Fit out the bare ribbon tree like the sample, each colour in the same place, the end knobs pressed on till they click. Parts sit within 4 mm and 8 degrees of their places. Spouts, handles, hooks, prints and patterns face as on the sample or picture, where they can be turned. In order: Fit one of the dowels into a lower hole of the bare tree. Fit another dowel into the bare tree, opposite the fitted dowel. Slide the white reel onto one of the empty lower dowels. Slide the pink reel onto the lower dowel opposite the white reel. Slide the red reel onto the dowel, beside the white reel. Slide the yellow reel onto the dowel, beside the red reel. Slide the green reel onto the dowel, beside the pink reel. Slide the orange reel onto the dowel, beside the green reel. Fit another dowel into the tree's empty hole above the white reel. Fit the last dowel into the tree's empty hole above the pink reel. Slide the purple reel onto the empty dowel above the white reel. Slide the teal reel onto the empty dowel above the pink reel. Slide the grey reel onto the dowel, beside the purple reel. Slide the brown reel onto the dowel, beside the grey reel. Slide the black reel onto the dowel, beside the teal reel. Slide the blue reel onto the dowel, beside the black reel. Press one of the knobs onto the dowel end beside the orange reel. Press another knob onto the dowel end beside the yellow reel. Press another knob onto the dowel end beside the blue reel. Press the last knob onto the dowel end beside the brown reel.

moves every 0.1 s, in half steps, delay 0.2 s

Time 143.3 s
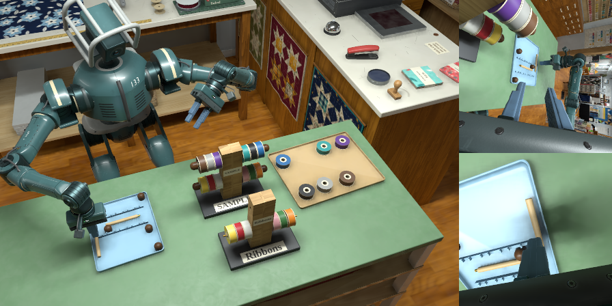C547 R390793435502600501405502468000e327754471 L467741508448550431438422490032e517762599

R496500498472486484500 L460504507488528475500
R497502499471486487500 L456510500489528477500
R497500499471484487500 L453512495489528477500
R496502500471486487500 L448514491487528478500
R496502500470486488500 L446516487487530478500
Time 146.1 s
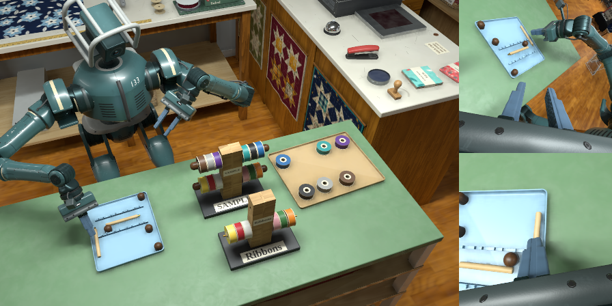C547 R388793434533582453418500442000e299758482 L441747506440562450421461547032e512762575

R508506493500522500500
R508506491502528499500
R508512491503530501500
R507514492501524502500
R507516496500516500500
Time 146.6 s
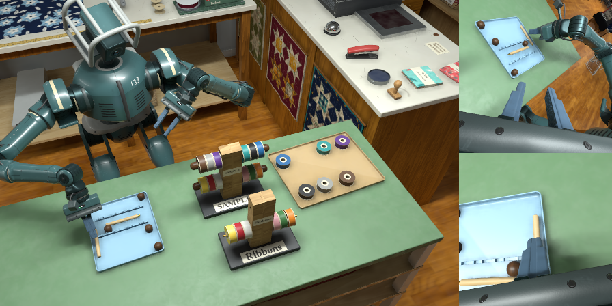C547 R389795433524582448409500458000e303759480 L441747506440562450421461547032e512762575

R503518498500508500500
R500518500
R500514500
R500510500
hold
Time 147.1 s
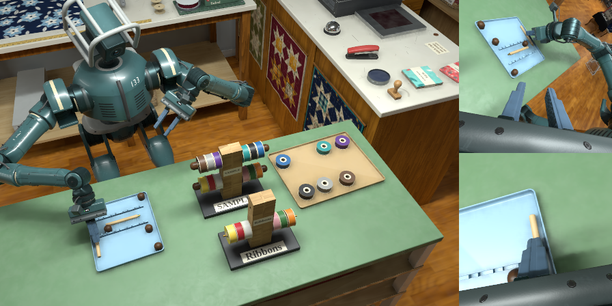C547 R390799432519582446405500467000e307761478 L441747506440562450421461547032e512762575

R500508500
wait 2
R500506500
hold
R497504499
R495502499
R492502498
R491502496
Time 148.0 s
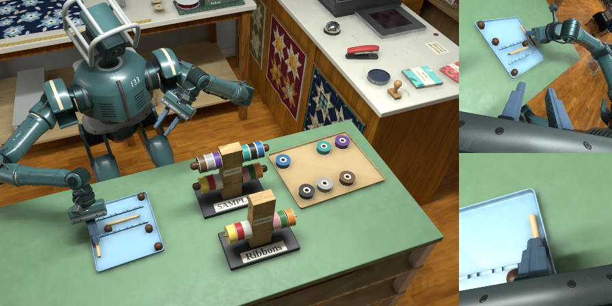C547 R390799432519582446405500467000e307761478 L441747506440562450421461547032e512762575

R492498498
R496494500
R498486504
R497480511500500500532
R495478519
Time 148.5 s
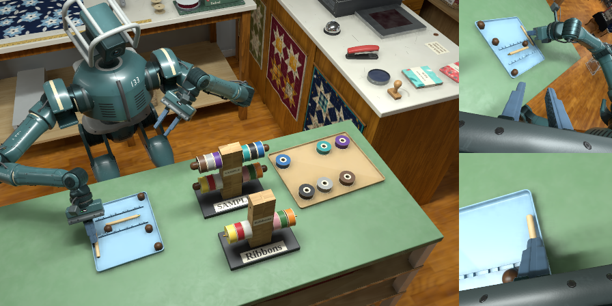C547 R388798432519582446406500467000e306760479 L441747506440562450421461547032e512762575

R493480525
R494486522
R496492516
R498496508
hold
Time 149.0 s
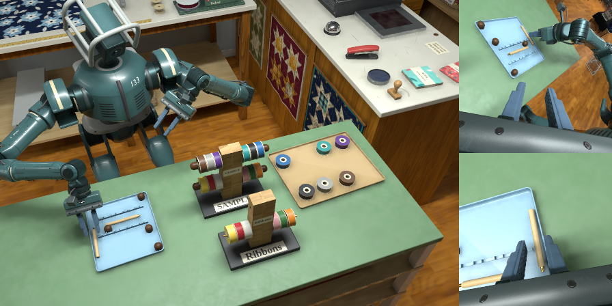C547 R387794437519582446405500467032e304759479 L441747506440562450421461547032e512762575

hold
R499502503505500501468
R498504508511500503500
R496504514520502507500
R495506519527500510500
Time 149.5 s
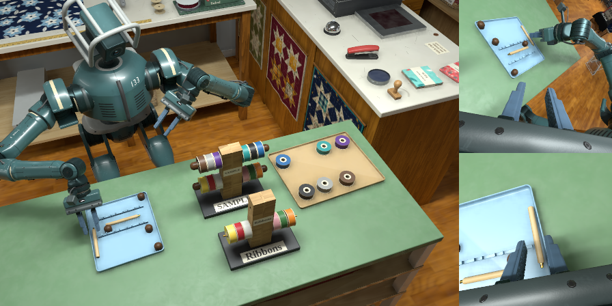C547 R387794438518584448405500467024e304759479 L441747506440562450421461547032e512762575

R495506524532500511500
R494508526535500512500
R493506525535500512500e523488489
R493506525535500512500
R493506525538500513500
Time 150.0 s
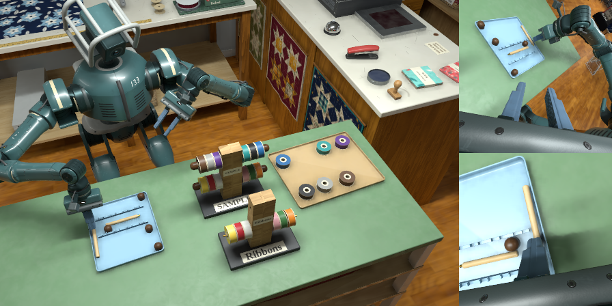C547 R385795444508597476405500468000e310757477 L441747506440562450421461547032e512762575

R494506526535500512500
R495506524529500511500
R496512516524500509500
R497520511516500504500
R499522505508500502500
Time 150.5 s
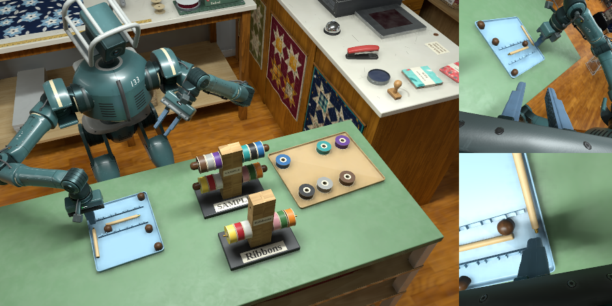C547 R384797450498600505405500468000e316757474 L441747506440562450421461547032e512762576

R501518497
R504514491
R506508483
R508502477
R509500472
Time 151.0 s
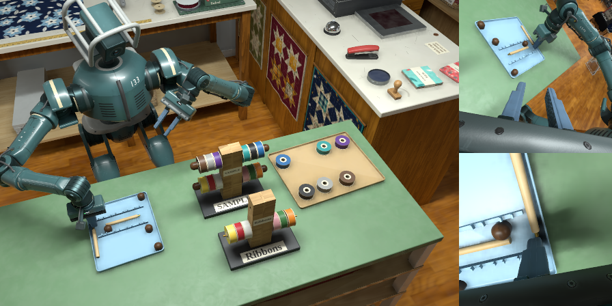C547 R384802449497600509405500468000e318758474 L441747506440562450421461547032e512762576

R510500469
R510500469
R509500472
R510500473
R508498474
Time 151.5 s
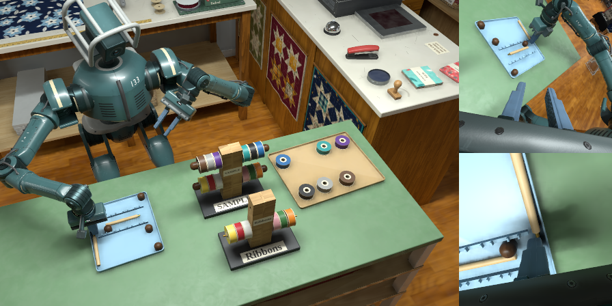C547 R387801441497600509405500468000e324758472 L441747506440562450421461547032e512762576

R507496480
R504492486
R503488489
R502484487
R502486476
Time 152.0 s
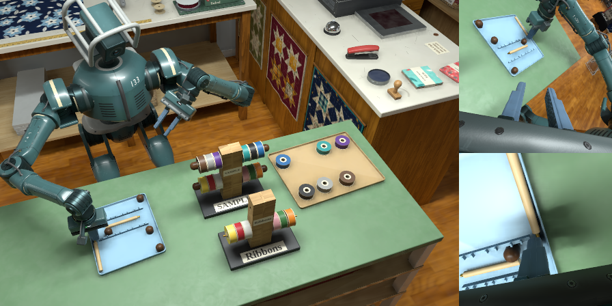C547 R388800437497600509405500468000e327757472 L441747506440562450421461547032e512762576

R503490461
R506494455
R506496455498500501500
R505498465
R503498477
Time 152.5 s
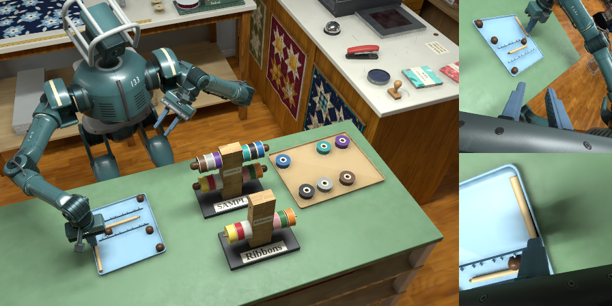C547 R389797427497600509405500468000e335754471 L441747506440562450421461547032e512762576

R501500490
R501504497
R500508500
R500512500
R500516500
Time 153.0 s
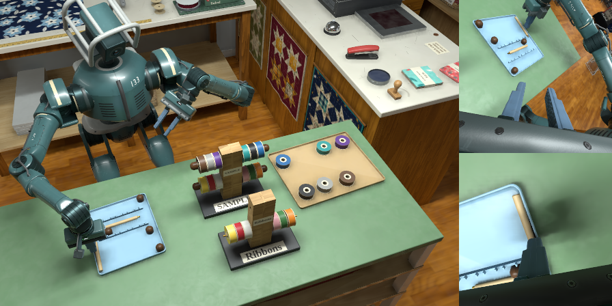C547 R390798424497600508405500468000e338754470 L441747506440562450421461547032e512762576

R500516500
R500512500
R500508500
hold
hold
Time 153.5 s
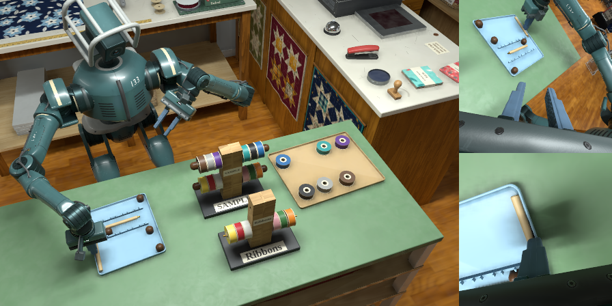C547 R390800424497600508405500468000e337755470 L441746506440562449421461547032e512762576

hold
R500506500
R503504501
R506502503
R512502505
R516502504
R517502506
R517502506
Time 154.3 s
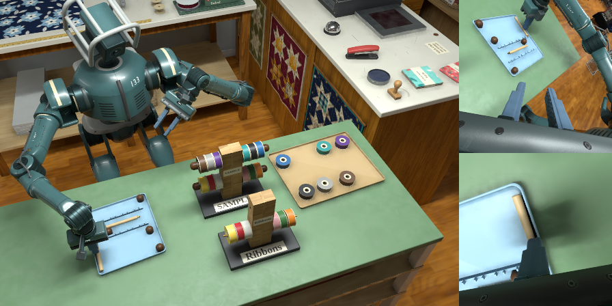C547 R391800424497600508405500468000e338755470 L441747506440562450421461547032e512762576

R517502506
R516502504
R514502504
R509502504
hold
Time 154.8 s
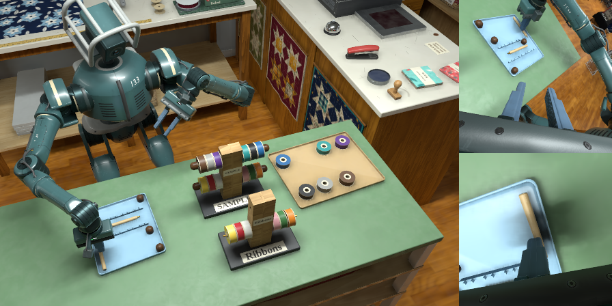C547 R395800426497600508405500468000e341755470 L441747506440562450421461547032e512762576

hold
R500498500
R500492500
R500480500499500498500 L499498505499502498500
R500470500496500498500 L497494511496504498500
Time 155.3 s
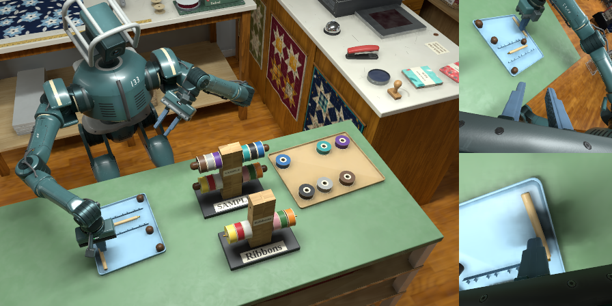C547 R397800426497600508405500468000e342755470 L441747506440562450421461547032e512762576

R498470501488500495500 L490488519493510492500
R497476502480500493500 L481486527493516488500
R494486501472500491500 L462486527491524484500
R494494501466500490532 L447492517487528482500
R495500503464500486500 L439502503487528482500
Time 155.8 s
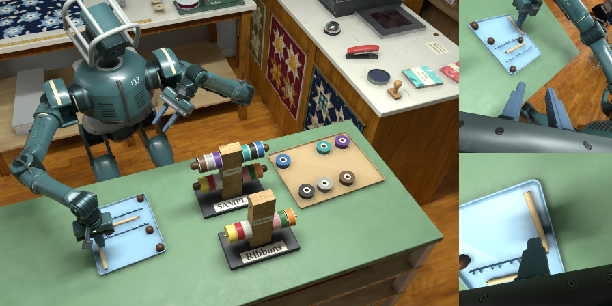C547 R396794426501600497405500468000e334753471 L438744511440564452423469556032e512759573

R497502502464500486500 L439508491488524484500
R497500502464500486500 L454508488491518489500
R497502502464500486500 L469506490496512493500
R495502503466500490500 L485504495498506497500
R495502503472500491500
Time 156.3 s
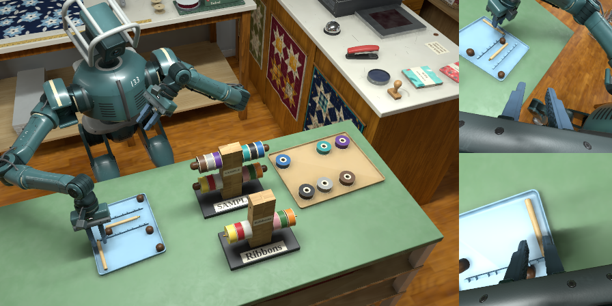C547 R395793427513592464405500468031e318756474 L424745510439568459434485574032e506756561

R499500503479500491500 L500500500
R499500503487500494500
R498500501495500499500
R500500500
hold
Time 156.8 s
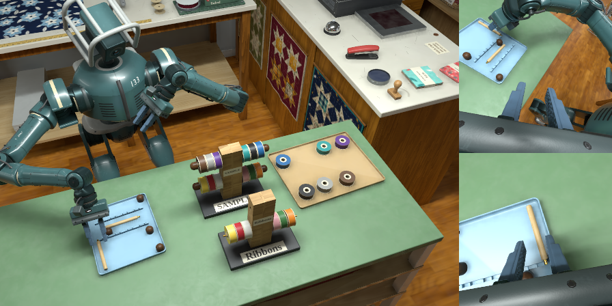C547 R394794428519582446405500468032e312758476 L423745510439568459435486575032e506756561

hold
R500500500500500500485
hold
hold
hold
